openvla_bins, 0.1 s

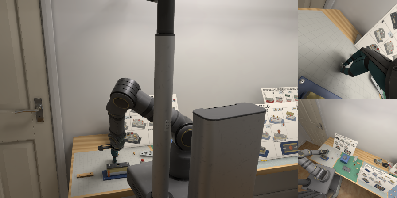R -172 314 1218, -1 96 27, -15 -27 95, 2, tips 12 29 105, 13 49 106, 5 37 57. Base. Camera 1472, 1 -96 -27

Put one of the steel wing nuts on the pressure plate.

128 119 125 128 113 124 1 128 128 128 128 128 128 128 128 128 128 128 128
